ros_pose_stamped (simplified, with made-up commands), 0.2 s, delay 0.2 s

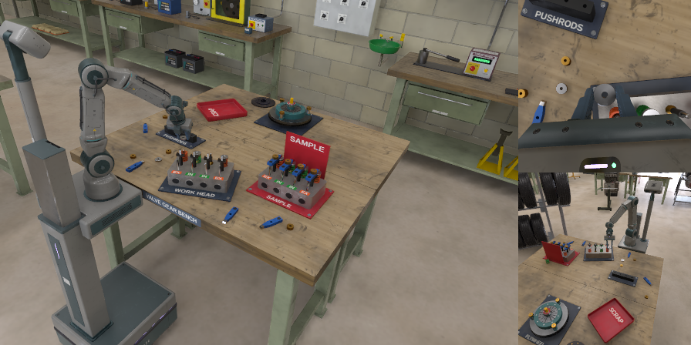R 452 -133 1141, 39 18 -90, 39 -92 -1, 35. Base. Camera -781 -1297 2050, 72 42 -55, 54 -84 6
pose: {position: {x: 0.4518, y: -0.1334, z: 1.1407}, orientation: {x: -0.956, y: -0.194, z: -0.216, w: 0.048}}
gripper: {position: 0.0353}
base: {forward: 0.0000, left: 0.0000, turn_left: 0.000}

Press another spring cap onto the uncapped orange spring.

pose: {position: {x: 0.4089, y: -0.1723, z: 1.1313}, orientation: {x: -0.955, y: -0.200, z: -0.212, w: 0.048}}
gripper: {position: 0.0223}
